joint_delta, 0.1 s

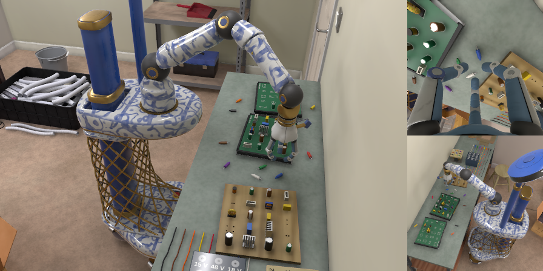R joints -3 51 -39 82 36 61 42, 568 -183 101, -1 3 -100, 8 -100 -3, 30, tips 0 -23 146, 20 11 147, -20 11 147. Torso joints 537. Base. Camera 517 -1204 940, -17 78 -61, 98 22 0

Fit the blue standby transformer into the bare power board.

R555528486453512524516501t500500500i500500500m500500500 B500500500
